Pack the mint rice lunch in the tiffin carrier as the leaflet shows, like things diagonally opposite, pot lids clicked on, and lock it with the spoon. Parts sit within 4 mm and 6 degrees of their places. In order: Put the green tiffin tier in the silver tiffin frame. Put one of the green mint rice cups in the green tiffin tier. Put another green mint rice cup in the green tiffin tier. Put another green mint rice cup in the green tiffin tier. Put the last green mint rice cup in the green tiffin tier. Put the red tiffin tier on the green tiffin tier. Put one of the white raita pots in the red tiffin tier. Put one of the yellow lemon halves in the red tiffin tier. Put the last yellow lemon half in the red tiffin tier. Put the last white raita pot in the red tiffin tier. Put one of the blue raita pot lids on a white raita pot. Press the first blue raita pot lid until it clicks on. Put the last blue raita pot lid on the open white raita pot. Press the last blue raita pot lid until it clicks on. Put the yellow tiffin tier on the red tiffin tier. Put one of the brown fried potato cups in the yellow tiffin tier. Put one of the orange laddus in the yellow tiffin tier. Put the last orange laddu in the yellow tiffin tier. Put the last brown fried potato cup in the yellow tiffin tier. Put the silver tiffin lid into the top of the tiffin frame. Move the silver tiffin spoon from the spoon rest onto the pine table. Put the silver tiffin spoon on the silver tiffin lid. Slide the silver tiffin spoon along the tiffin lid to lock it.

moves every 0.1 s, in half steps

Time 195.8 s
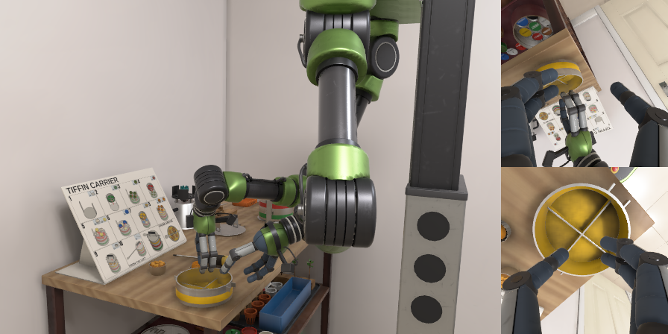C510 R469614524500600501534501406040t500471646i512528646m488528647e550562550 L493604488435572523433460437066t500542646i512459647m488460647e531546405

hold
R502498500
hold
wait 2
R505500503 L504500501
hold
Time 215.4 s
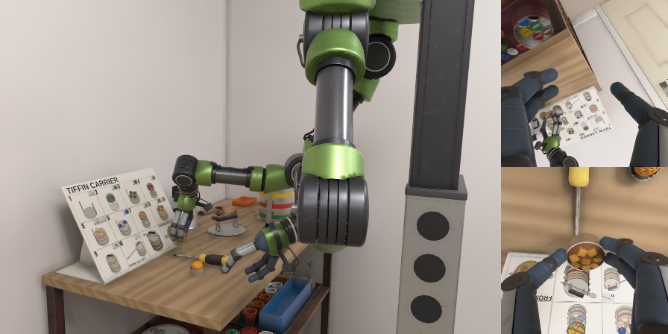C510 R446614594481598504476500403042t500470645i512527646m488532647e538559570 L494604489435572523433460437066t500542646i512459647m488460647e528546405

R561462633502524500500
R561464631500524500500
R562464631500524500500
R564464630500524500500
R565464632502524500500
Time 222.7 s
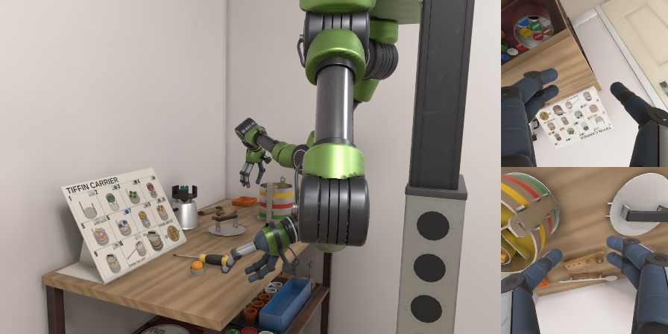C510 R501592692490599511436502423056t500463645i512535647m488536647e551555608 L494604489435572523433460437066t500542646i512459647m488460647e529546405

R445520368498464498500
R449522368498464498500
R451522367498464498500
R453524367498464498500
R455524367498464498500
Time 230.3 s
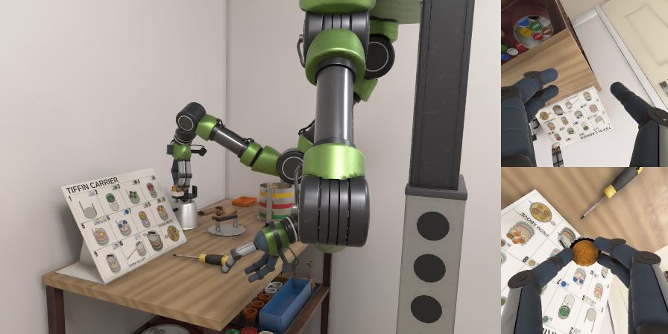C510 R442577597494600497549500413026t500478645i512520646m488522647e533555575 L494604489435572523433460437066t500542646i512459647m488460647e529546405

B498489500
B497481500
B496473500
B494465500
B493458500
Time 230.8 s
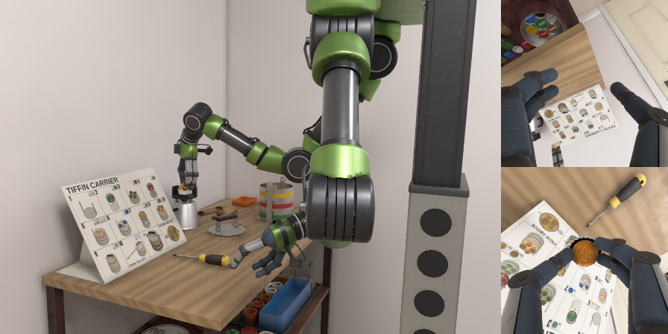C510 R448577606494600497549500413026t500478645i512520646m488522647e539555584 L499604497435572523433460437066t500542646i512459647m488460647e534546415

B492452500
B491446499
L504500499 B490440499
R502498502 B489436500
B489432500
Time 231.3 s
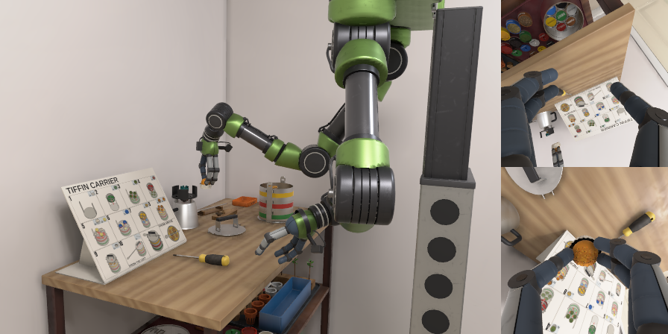C510 R464577630494600497549500413026t500478645i512520646m488522647e555555608 L515604521435572523433460437066t500542646i512459647m488460647e550546439

B488429500
B488427499
B487426500
B488425500
B488425500
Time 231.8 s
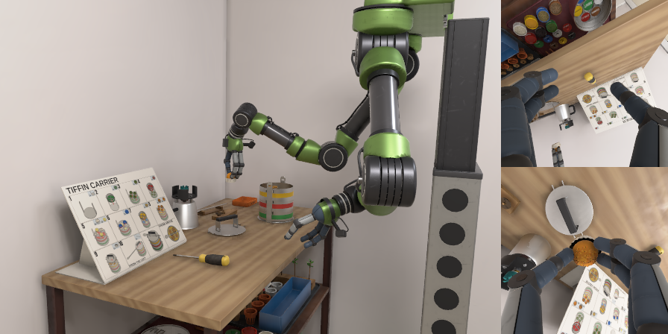C510 R485577662494600497549500413026t500478645i512520646m488522647e576555639 L536604553435572523433460437066t500542646i512459647m488460647e571546470

B488427499
B488429499
B488432500
B489436500
B490441500
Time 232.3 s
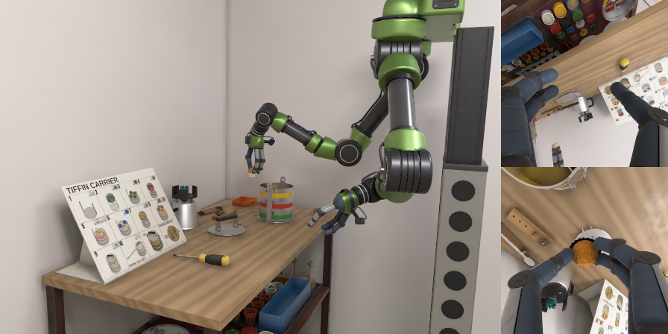C510 R505577693494600496548500413026t500478645i512520646m488522647e596555670 L557604584435572523433460437066t500542646i512459647m488460647e591546500

B491447499
B492453500
B493459500
B495466500
B496473500
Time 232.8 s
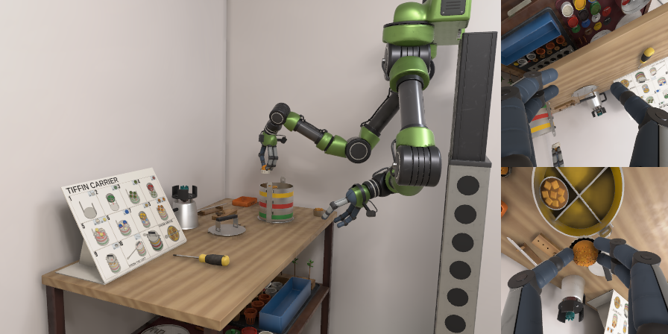C510 R519577713494600496548500412026t500478645i512520646m488522647e609555690 L570604604435572523433460437066t500542646i512459647m488460647e604546520

B497481500
B498490500
hold
hold
hold
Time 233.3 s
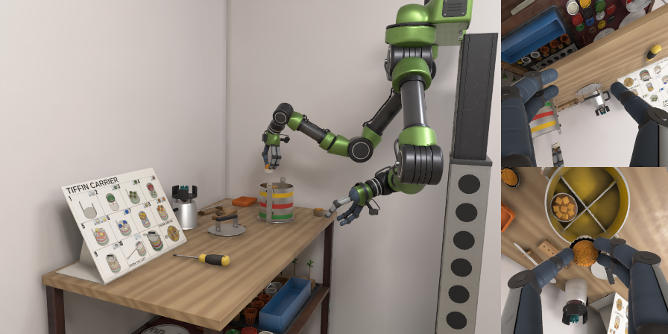C510 R521577717494600497548500412026t500478645i512520646m488522647e612555694 L573604608435572523433460437066t500542646i512459647m488460647e607546525

hold
hold
hold
R503516504
R500532502
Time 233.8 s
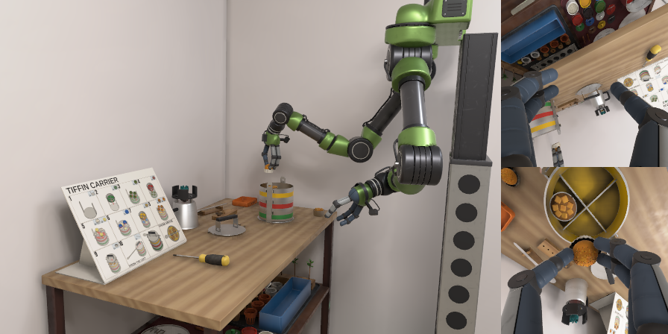C510 R521577717494600497548500412026t500478645i512520646m488522647e612555694 L573604608435572524433460437066t500542646i512459647m488460647e607546525

R498542502500502500500
R499540504
R501528504
hold
hold
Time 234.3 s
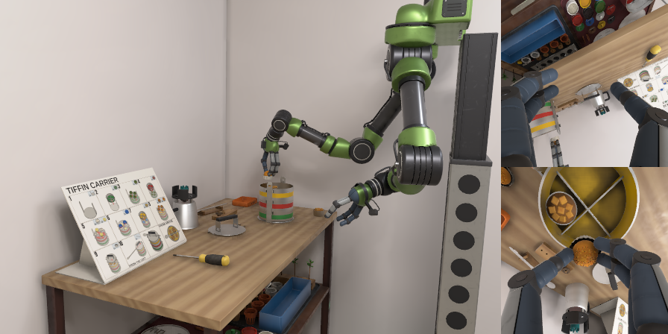C510 R521584717494600497548500412026t500478645i512520646m488522647e614556694 L572604608435572524433460437066t500542646i512459647m488460647e607546525

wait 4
R502498500
hold
hold
R504512497
R503528495498500502500
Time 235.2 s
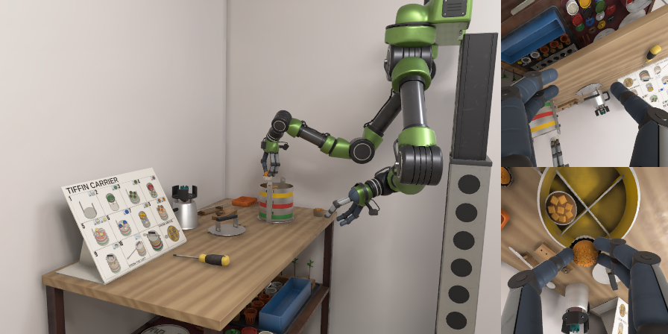C510 R521585717494600497547500412026t500478645i512520646m488522647e614556694 L572604608435572524433460437066t500542646i512459647m488460647e607546525

R503542493
R501546496
R502548498
R502548502
R502546502
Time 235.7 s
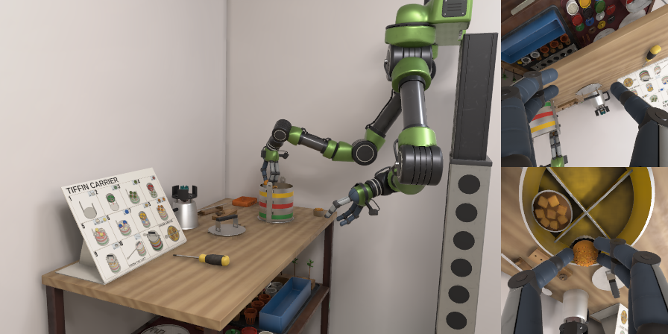C510 R520595716493600496548500412026t500478645i512520646m488522647e616558693 L572604608435572524433460437066t500542646i512459647m488460647e607546525

R502544502
R502538500
R504532499
R504520499t500501500i500500499m500498500
R504510501t500497500i500503500m500501500
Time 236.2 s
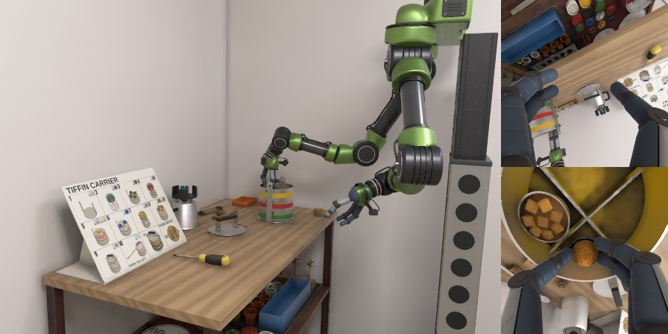C510 R521602716493600496547500412026t500478645i512520646m488523647e618559693 L572604608435572524433460437066t500542646i512459647m488460647e607546525

Rt500495501i500505500m500503500
Ri500505501m500503500
Ri500504500
Ri500502500
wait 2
R502476500 L501498522497506496500
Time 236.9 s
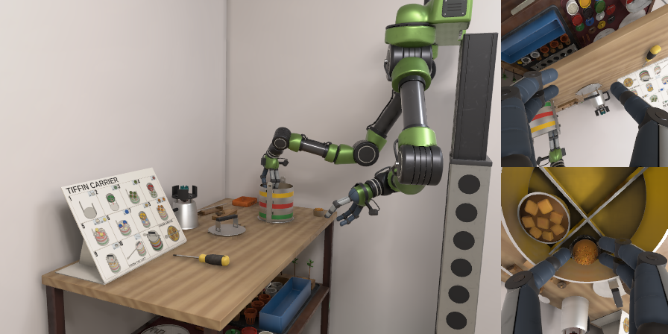C510 R521602716493600496547500412035t500474646i512526646m488525647e618559693 L572604608435572524433460437066t500542646i512459647m488460647e607546525

R502452502 L499498547493514491500
R501438504 L492498582490524485500
R500440512 L487498605485532480500
R491452538502496498500 L479498620485536478500
R481462565501492496500t500496500i500503500m500504500 L473496625483540478500
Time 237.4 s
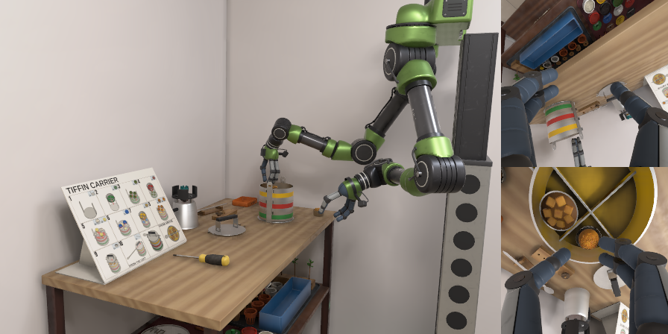C510 R520591719494600496548500412035t500474646i512526646m488525647e615557694 L571604626449582527419464454066t500542646i512459647m488460647e623553532

R474474599503486493500t500489500i500510500m500511500 L470496628483540478500
R471486619505484493500 L468498628483540478500
R474498631505480493500 L465498626483540478500
R479512634507478493500 L466496626481540479500
R488530631507478493500 L467494622481540479500
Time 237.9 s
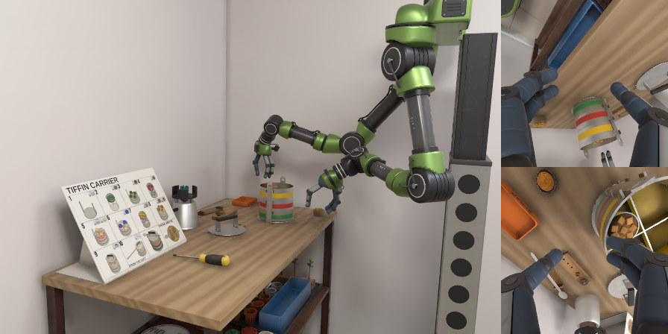C510 R514590744500600499559499419055t500463646i512535646m488536647e607551704 L564604652471592527405474483066t500542646i512459647m488460647e629565557

R498548626509476493500i500501500 L468492616481538480500
R512570611509476493500 L473492595484532484500
R524586596509476495500 L478492572486524488500
R535598576509478495500 L488496542
R541602559509480495500
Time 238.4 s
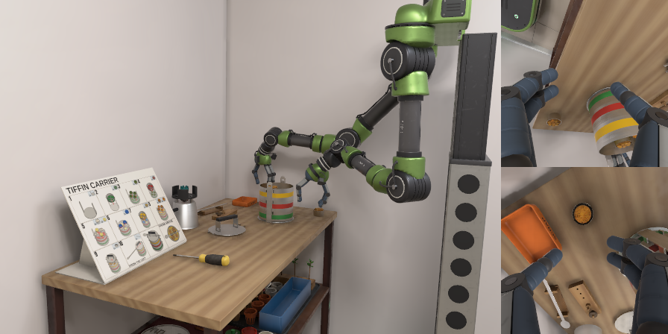C510 R518607765505600505572500430056t500463646i512536646m488536647e606547713 L560603668484597521402483503066t500542646i512459647m488460647e622570579

R538590541509484495500
R530570526508488497500 L502498498500502500500
R518540514 L502498498
R511518507
R504504501
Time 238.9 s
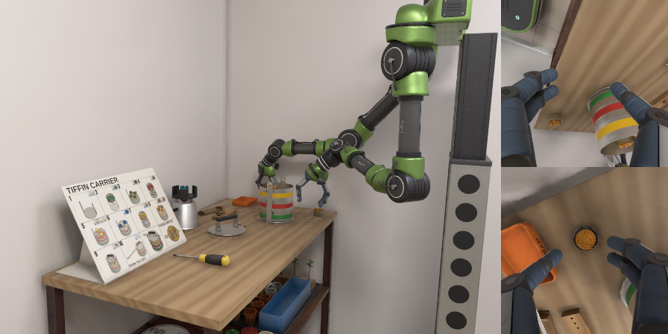C510 R522618770507599509576501435056t500463646i512536646m488536647e609548715 L560603669485597521402483505066t500542646i512459647m488460647e621570580

hold
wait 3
R501498496 L502500498
L501500496
hold
hold
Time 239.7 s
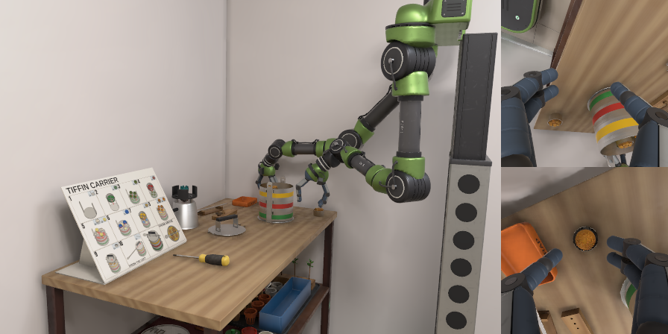C510 R522618770506599509576501435056t500463646i512536646m488536647e609548715 L560604668485597521402483504066t500542646i512459647m488460647e621570579

hold
R502514498
R500532498
R500544498
R500546498
R502542498
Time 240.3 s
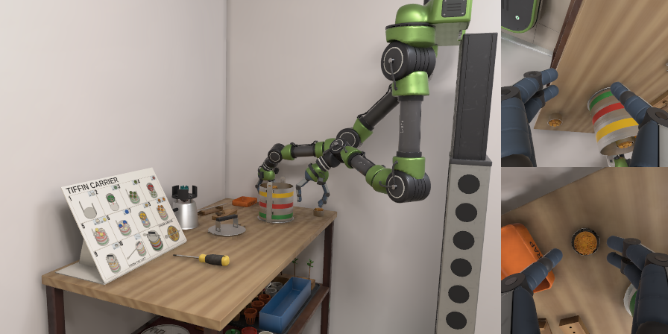C510 R522624770507599509576501435056t500463646i512536646m488536647e607547716 L560603668484597521402483504066t500542646i512459647m488460647e622570579

R502536498
R502522498
hold
hold
Rt500505500i500496500m500495500
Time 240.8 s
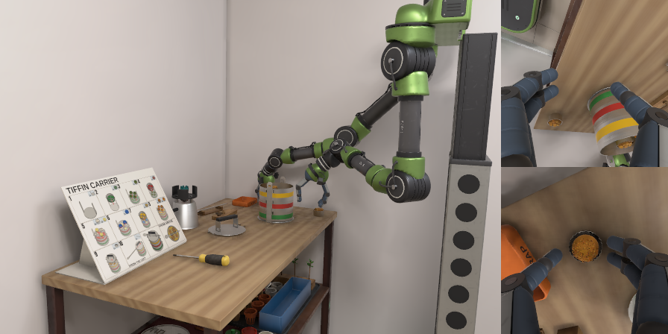C510 R522629770507599509576501435056t500463646i512536646m488536647e605545717 L560603668484597521402483504066t500542646i512459647m488460647e622570579

Rt500512500i500488500m500488500
Rt500512500m500488500
Rt500513500i500488500m500487500
Rt500513500i500488500m500487500
Rt500502499i500498500m500498499
